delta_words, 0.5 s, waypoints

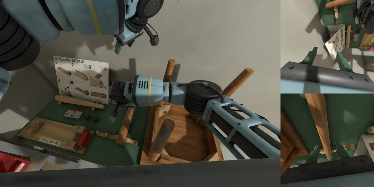R -80 511 342, 6 96 26, -99 2 16, 52. L -71 188 432, -41 80 45, -64 10 -76, 64. Base. Camera 614, 0 75 66, 100 0 0

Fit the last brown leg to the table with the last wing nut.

R right 19 down 21 away 25 tipaway 9 cw 3 tipright 1 L right 0
